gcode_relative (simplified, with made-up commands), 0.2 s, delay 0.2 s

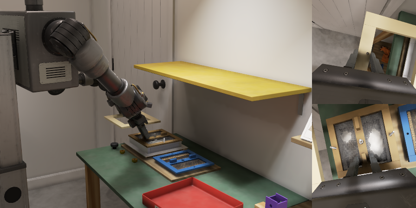R 572 39 850, 44 -5 -90, -11 -99 0, 31. L 643 365 877, 44 -4 -90, -11 -99 -1, 36. Base. Camera -462 -1445 1456, 58 78 -24, 80 -60 0

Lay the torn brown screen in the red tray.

T1 G91 G1 X-0.1 Y0.6 Z-0.3 A0.0 B0.0 C0.0 S0.3
T2 G91 G1 X0.0 Y0.0 Z0.0 A0.0 B0.0 C0.0 S0.5
